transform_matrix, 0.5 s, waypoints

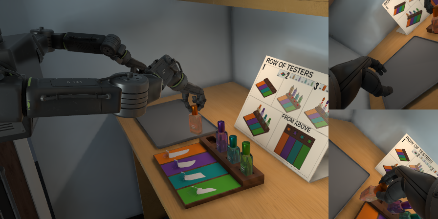R 602 138 146, 2 4 -100, 98 19 3, 16, tips 12 25 104, 20 54 105, 5 54 105, -8 34 48, -18 33 44. L 452 414 182, 0 1 -100, -99 -14 0, 39, tips 12 -14 105, 20 -65 105, 5 -65 105, -8 -34 55, -18 -33 50. Base. Camera 344 -901 604, 13 91 -39, 97 -19 -12
right matrix: -0.189 0.982 0.020 0.602 0.981 0.188 0.044 0.138 0.039 0.028 -0.999 0.146; gripper: 0.016; thumb: 0.012 0.025 0.104; index: 0.020 0.054 0.105; middle: 0.005 0.054 0.105; ring: -0.008 0.034 0.048; little: -0.018 0.033 0.044
left matrix: 0.140 -0.990 0.000 0.452 -0.990 -0.140 0.006 0.414 -0.006 -0.001 -1.000 0.182; gripper: 0.039; thumb: 0.012 -0.014 0.105; index: 0.020 -0.065 0.105; middle: 0.005 -0.065 0.105; ring: -0.008 -0.034 0.055; little: -0.018 -0.033 0.050
base: 0.000 0.000 0.000

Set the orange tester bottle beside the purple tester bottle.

right matrix: 0.174 0.984 0.044 0.642 0.984 -0.175 0.029 0.096 0.036 0.038 -0.999 0.151; gripper: 0.001; thumb: 0.014 0.039 0.100; index: 0.019 0.046 0.103; middle: 0.005 0.047 0.102; ring: -0.008 0.034 0.049; little: -0.017 0.033 0.045
left matrix: 0.139 -0.990 0.001 0.452 -0.990 -0.139 0.007 0.414 -0.006 -0.002 -1.000 0.183; thumb: 0.012 -0.013 0.105; little: -0.018 -0.033 0.049
